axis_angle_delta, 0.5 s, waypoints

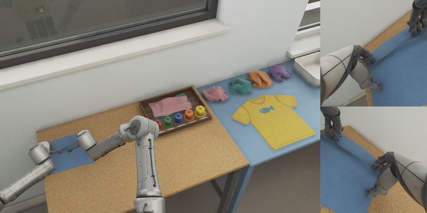R 752 -87 19, 7 0 -100, 100 1 7, 76, tips 11 5 134, 25 96 135, 7 96 135, -11 97 131. L 757 97 18, 7 0 -100, -100 -1 -7, 76, tips 11 -4 134, 25 -96 135, 6 -97 135, -12 -97 132. Base. Camera -284 -140 1338, 64 -24 -73, -37 -93 -2

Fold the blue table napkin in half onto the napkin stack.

right position: 0.9 0.0 -0.1; rotation: -0.27 -0.96 -0.10 0.2; gripper: 7.4; thumb: 0.0 0.2 0.0; index: 0.0 -0.1 0.0; middle: 0.0 0.0 0.0; ring: 0.0 0.0 0.0
left position: 0.9 0.0 -0.2; rotation: 0.11 -0.96 -0.27 0.4; gripper: 6.3; thumb: 0.0 -0.3 0.0; index: 0.0 0.1 0.0; middle: 0.0 0.0 0.0; ring: 0.0 0.0 0.0
base: 0.0 0.0 0.0
